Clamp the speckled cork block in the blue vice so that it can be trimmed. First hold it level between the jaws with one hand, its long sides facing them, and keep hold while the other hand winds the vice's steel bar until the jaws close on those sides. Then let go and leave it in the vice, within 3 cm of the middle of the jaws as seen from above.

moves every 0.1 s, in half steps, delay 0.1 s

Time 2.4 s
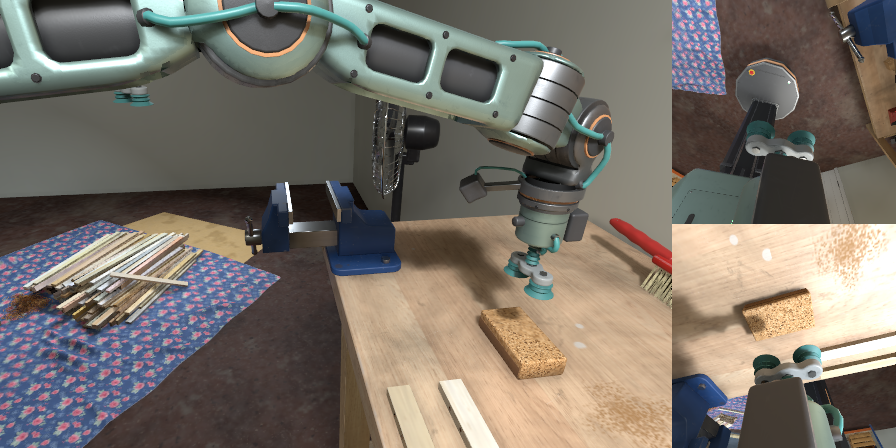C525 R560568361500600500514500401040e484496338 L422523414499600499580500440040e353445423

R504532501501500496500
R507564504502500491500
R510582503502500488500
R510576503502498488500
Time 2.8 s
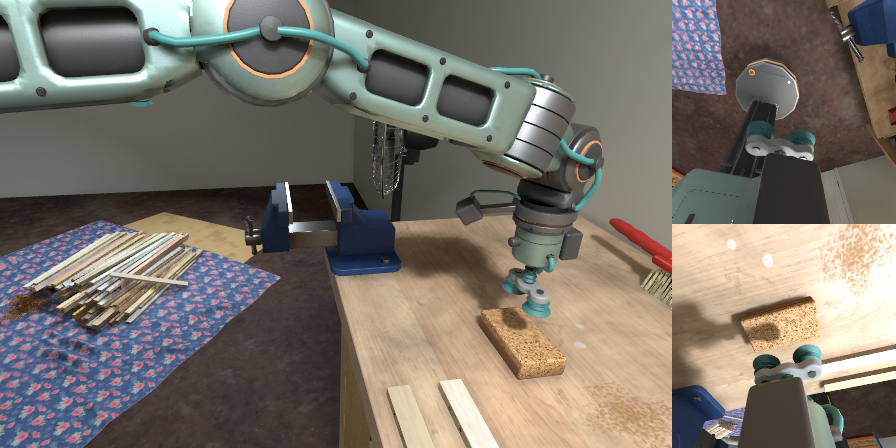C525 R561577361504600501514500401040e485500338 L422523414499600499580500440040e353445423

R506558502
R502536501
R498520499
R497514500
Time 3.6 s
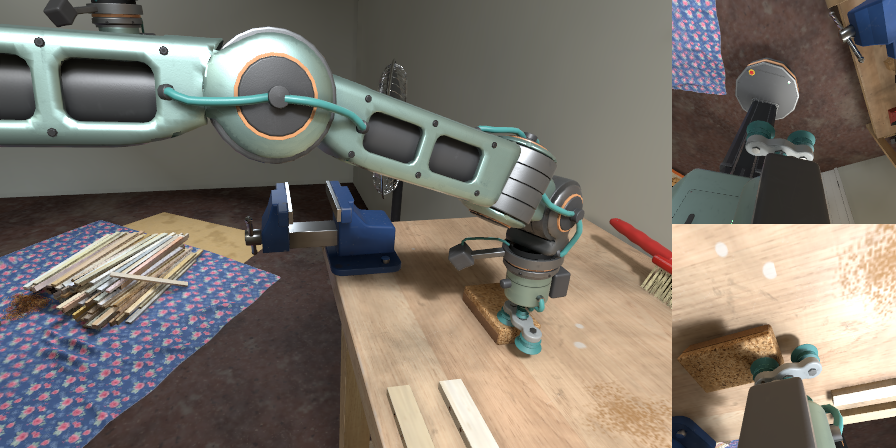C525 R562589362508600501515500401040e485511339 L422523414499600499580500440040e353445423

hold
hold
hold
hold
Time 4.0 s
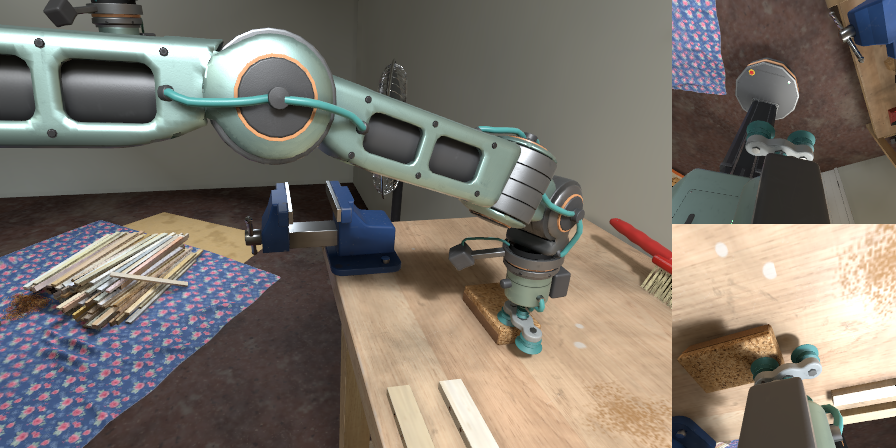C525 R562589362508600501515500401000e485511339 L422523414499600499580500440040e353445423

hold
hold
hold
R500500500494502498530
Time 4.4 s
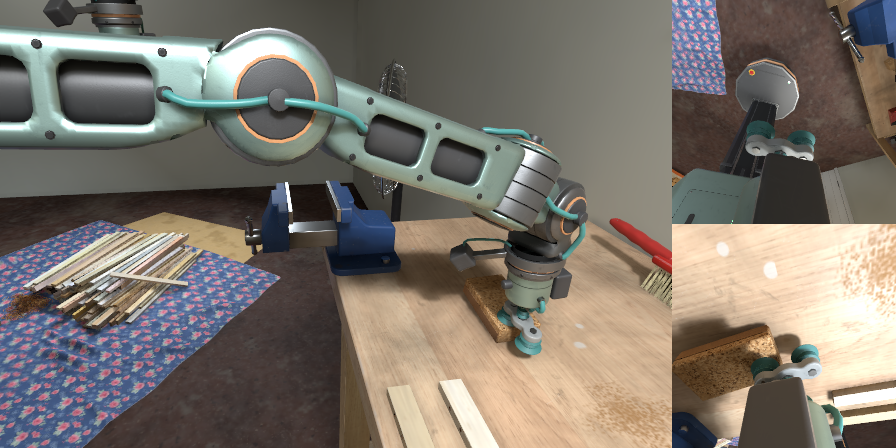C525 R562589362508600504515503401000e485511337 L422523414499600499580500440040e353445423

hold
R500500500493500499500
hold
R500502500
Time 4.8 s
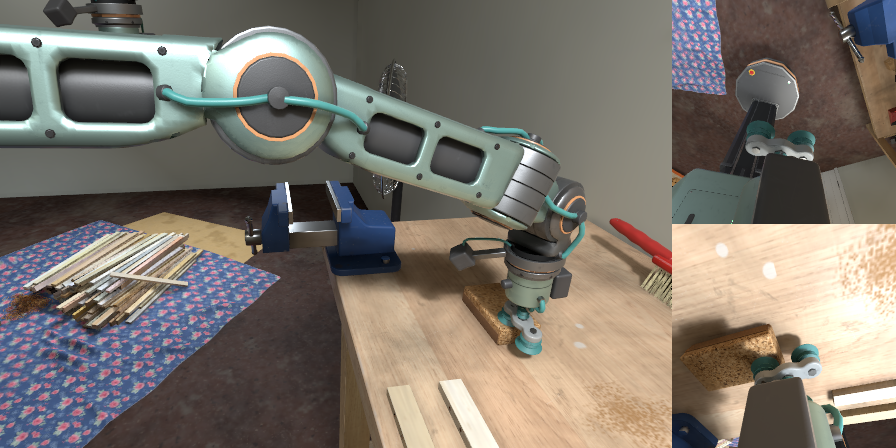C525 R562589362508600503515502401040e485511338 L422523414499600499580500440040e353445423

hold
R500492500
R499476502
R497456510
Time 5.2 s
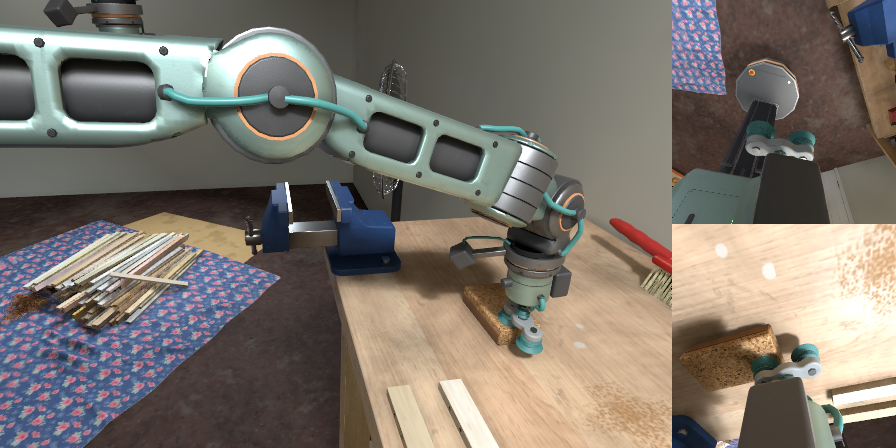C525 R563588362508600501515500401040e485511338 L422523414499600499580500440040e353445423

R491436524500500497500
R486434538498498493500
R484444554498498490500
R483462558499498492500
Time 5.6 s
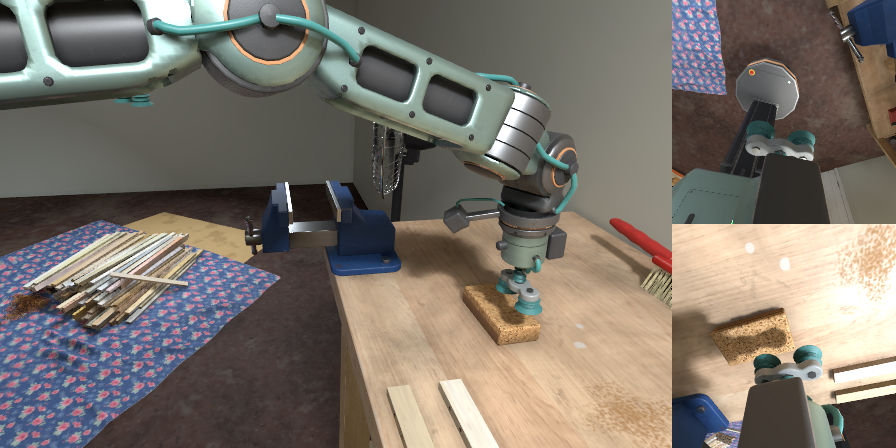C525 R561576368511599501516499401040e483498343 L422523414499600500580500440040e353445423

R485476553499498494500
R491486536499498494500
R496494515500500497500
hold
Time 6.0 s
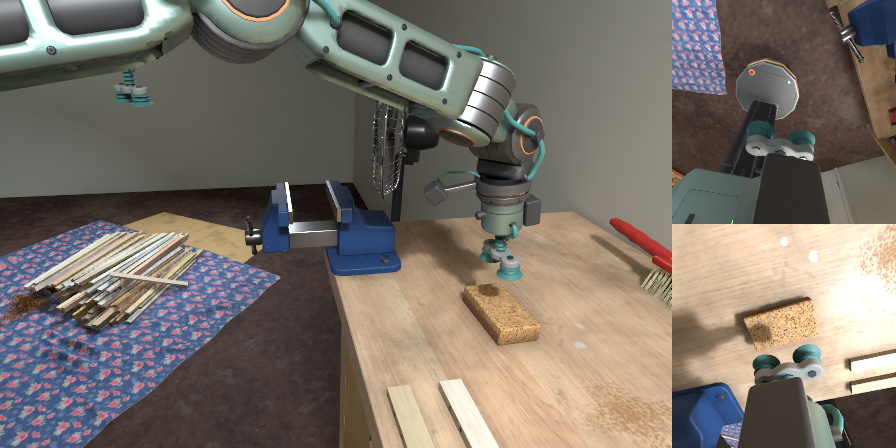C525 R558572377516599501517498401040e479492350 L422523414499600499580500440040e353445423

hold
hold
R504524501
R508548499502498501500
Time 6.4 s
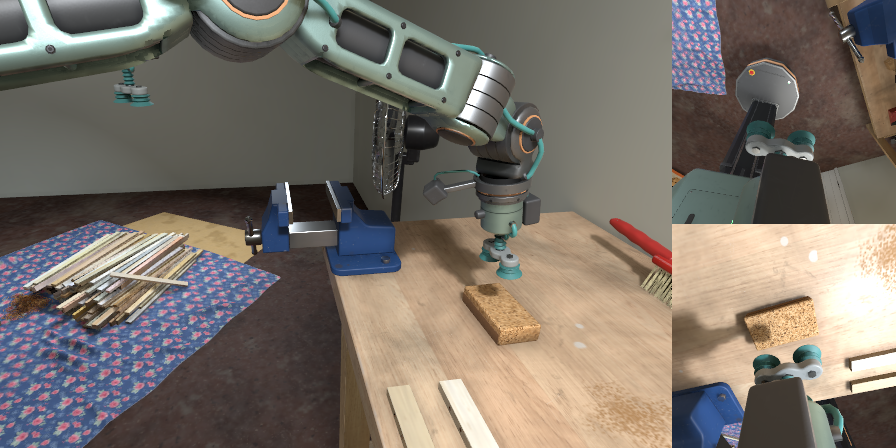C525 R558572377516599501516498401040e479491350 L422523414499600499580500440040e353445423

R511560499
R511558499504498501500
R507546498503498500500
R501530498
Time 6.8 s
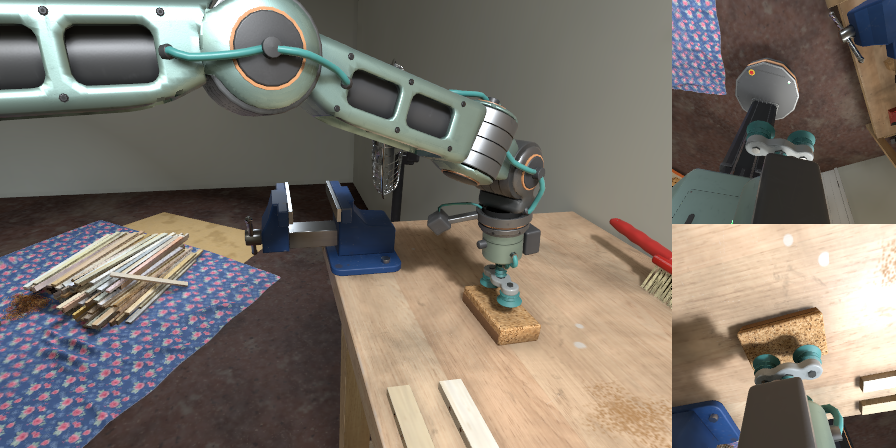C525 R560584377515599502518500402040e481503348 L422523414499600499580500440040e353445423

R497518500
R499514502
hold
hold
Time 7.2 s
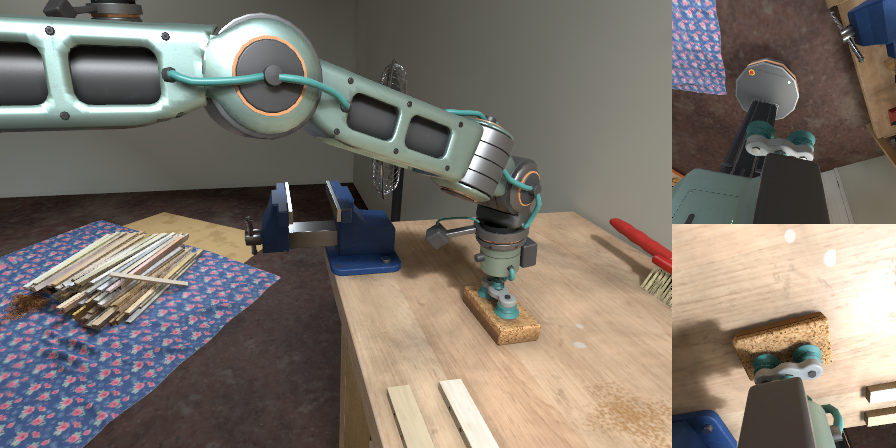C525 R560588377515599502518500402040e482508348 L422523414499600499580500440040e353445423

hold
R498500499500500500460
hold
R500500500
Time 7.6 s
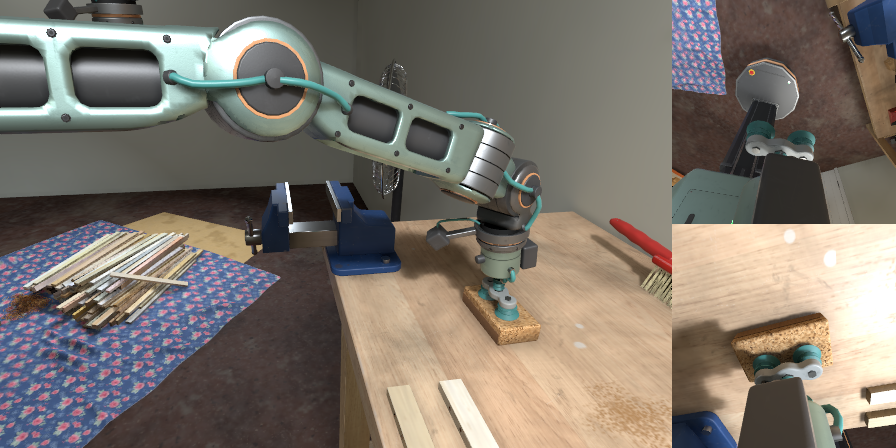C525 R560588377515599502518500402040e482509347 L422523414499600499580500440040e353445423

hold
hold
hold
hold
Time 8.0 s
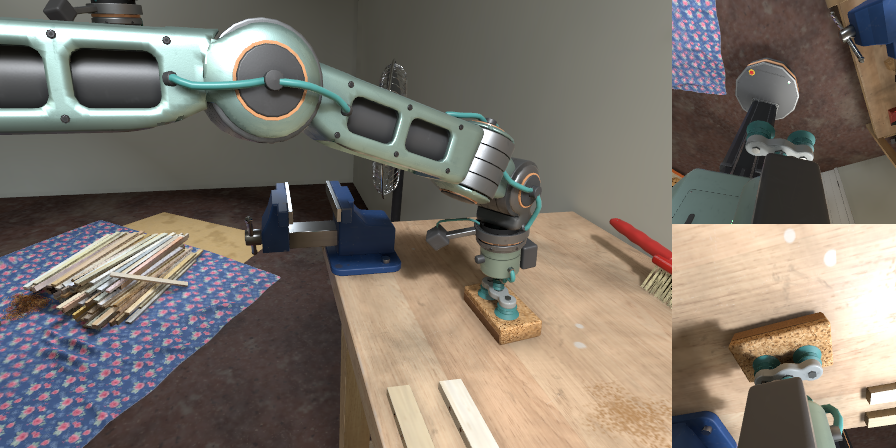C525 R560588377515599502518500402000e482509347 L422523414499600499580500440040e353445423

hold
R500476500 L503512500501500490500
R500450500 L506526499502500478500
R497424503 L506538502504500470500
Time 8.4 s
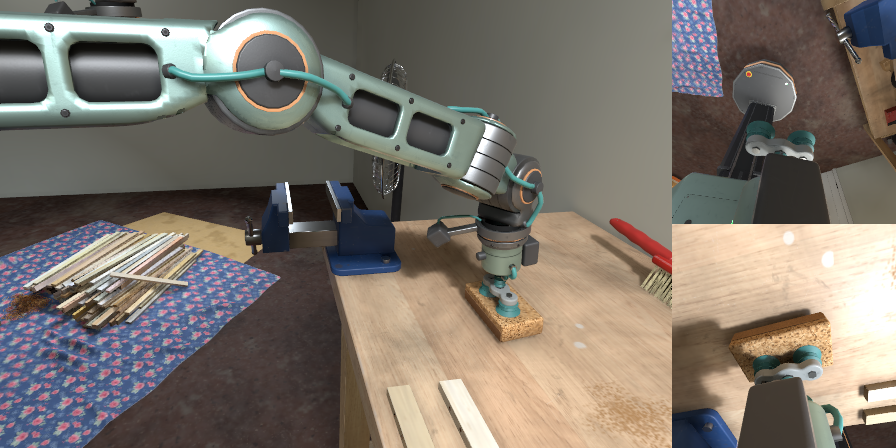C525 R560585377515599503518500402000e482507347 L423525414504600500580497440040e352445424

R493412505499500502500 L506544502504500464500
R485404511499500504500 L511548499504500461500
R473406517 L514552499504500461500
R460412526499502504500 L516552500505500463500
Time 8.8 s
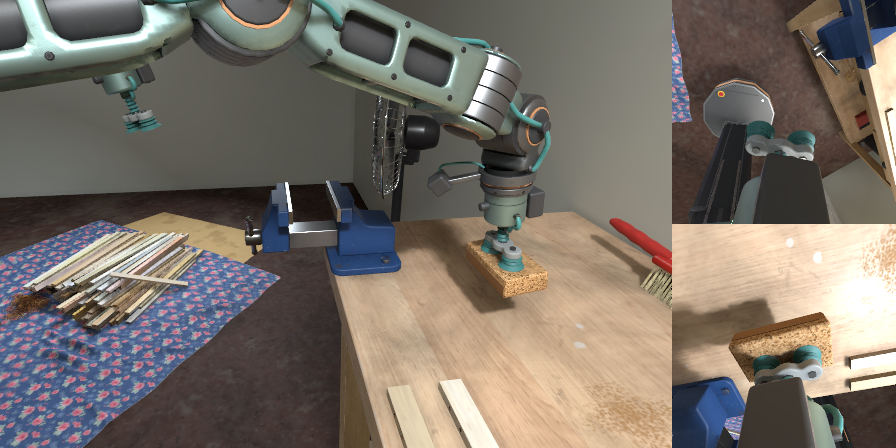C525 R558567379514599503518500402000e480493348 L425535415529596504577479439040e348449435

R445422535499502504500 L514550502505498463500
R430436543499502504500 L514552502504498461500
R423448548499500504500 L516552503504500461500
R419458550498500506500e449442533 L517552504505500460500
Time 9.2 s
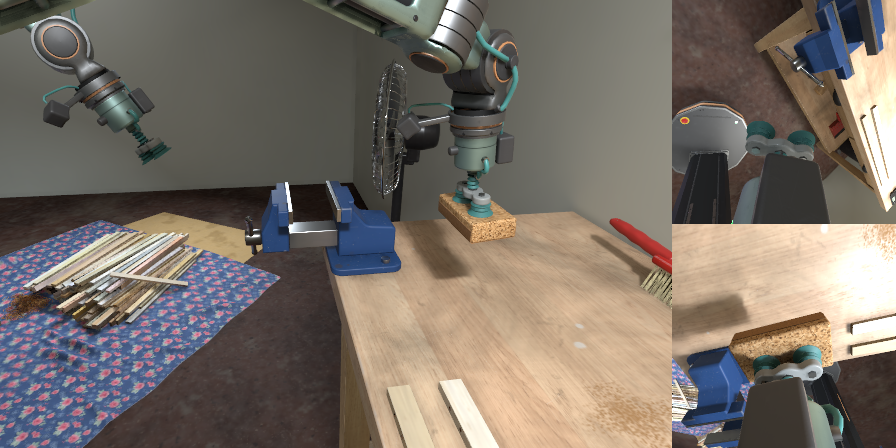C525 R545551386511599502517500401000e472474352 L428546415553584507569462439040e348455442

R417466553499500507500e446450533 L520550504505500460500
R416476555e449454530 L520550504506500461500
R414480556499502504500 L520550504505498463500
R413486555499502504500 L520550504505498463500
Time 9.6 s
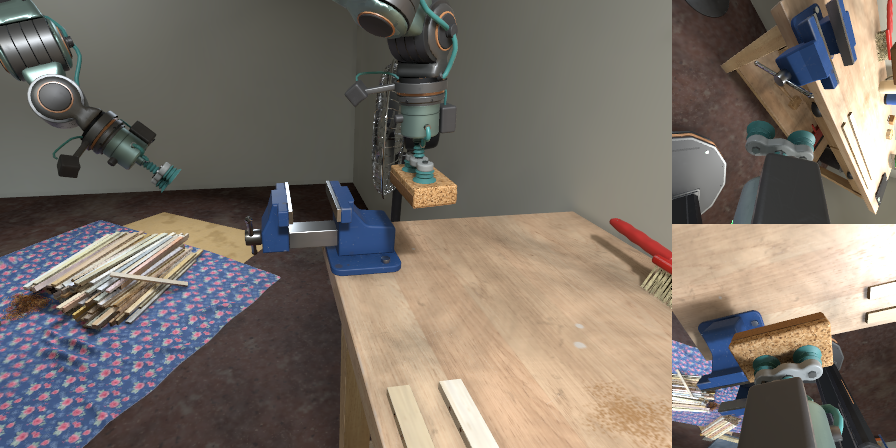C525 R528545397508600502517500401000e461462359 L432557416575566510556447436040e351468449

R411492556499500504500 L522550505506498461500
R411498556501500506500 L522552508506498461500e508604530
R411502556501500506500 L524552509506498461500e516612518
R413508555499502504500 L522552511506498461500e531614497
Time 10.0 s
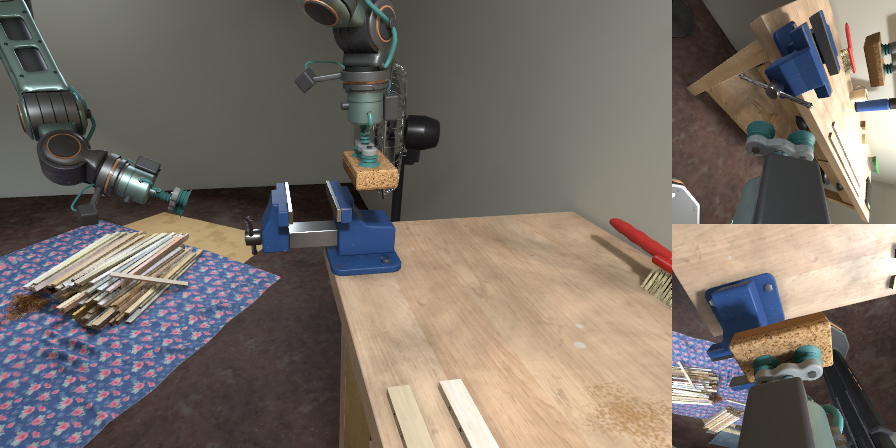C525 R509543409505600501516501401000e450455364 L437568417589543512540436435040e354487456

R414514553499502504500 L522550511506498461500e551608470
R423522548499500504500 L522546511506500461500e558604452
R437526538 L522536505508500462500e548604449
R453528528500500503500 L518528500507500464500e525608461
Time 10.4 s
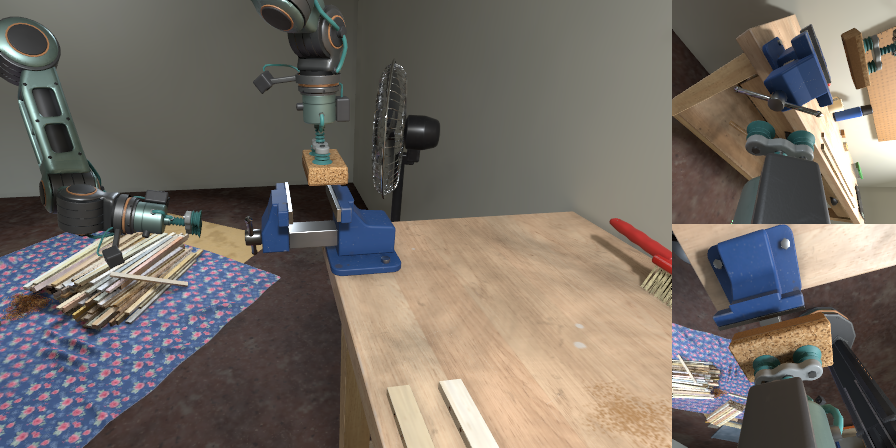C525 R492547420502600500516500401000e442454370 L442578418598517514522430432040e362509452

R465522520 L513520500506500471500e499600479
R481512513 L507510501504500483500e492564491
L503502500502500491500
L501500498
